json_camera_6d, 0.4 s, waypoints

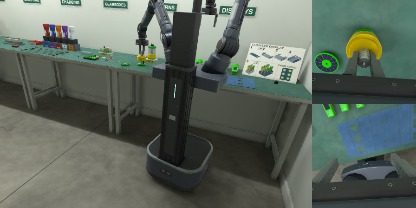R 403 -626 1560, -5 90 43, 85 26 -46, 110. L -134 -479 1852, -6 90 42, 92 21 -32, 23. Base. Camera 1266, 5 -90 -43
{"right": {"position": [0.403, -0.626, 1.560], "rotation": [0.524, -0.338, 0.782, 0.850, 0.265, -0.455], "gripper": 0.110}, "left": {"position": [-0.134, -0.479, 1.852], "rotation": [0.378, -0.373, 0.848, 0.924, 0.207, -0.321], "gripper": 0.023}, "base": [0.000, 0.000, 0.000]}

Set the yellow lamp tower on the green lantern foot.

{"right": {"position": [0.403, -0.626, 1.559], "rotation": [0.524, -0.339, 0.781, 0.850, 0.266, -0.455], "gripper": 0.110}, "left": {"position": [-0.135, -0.447, 1.867], "rotation": [0.380, -0.382, 0.843, 0.924, 0.207, -0.322], "gripper": 0.013}, "base": [0.000, 0.000, -0.001]}
